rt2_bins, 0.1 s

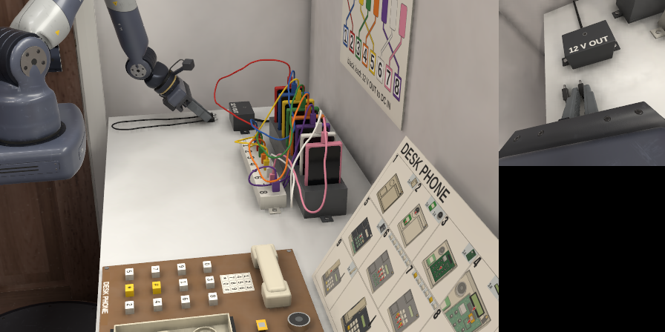R 479 256 820, 71 1 -71, 0 -100 -1, 10. Base. Camera 312 -1496 1535, 14 88 -44, 99 -17 -1

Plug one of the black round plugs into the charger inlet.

0 128 128 131 128 128 128 254 128 128 128
